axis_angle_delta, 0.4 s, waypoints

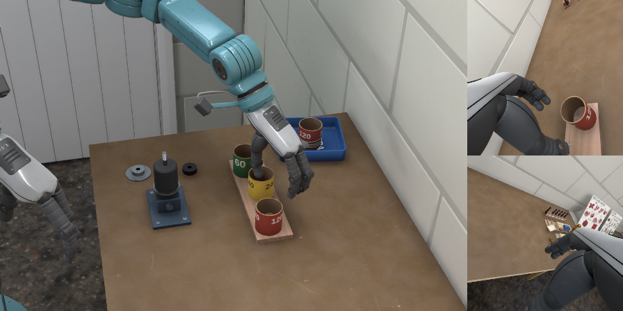R 566 -103 262, 0 0 -100, 100 0 0, 96, tips 15 -12 123, 21 106 124, 4 106 125. L 675 330 90, 0 0 -100, -99 13 0, 62, tips 16 -8 124, 24 -85 125, 7 -85 125. Base. Camera 1141 -562 916, -42 67 -61, 85 53 0

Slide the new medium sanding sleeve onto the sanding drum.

left position: 0.7 -3.1 -1.2; rotation: -0.06 -0.01 -1.00 7.2; gripper: 6.3; thumb: 0.0 0.1 0.0; index: 0.0 0.0 0.0; middle: 0.0 -0.1 0.0
base: 0.0 0.0 0.0
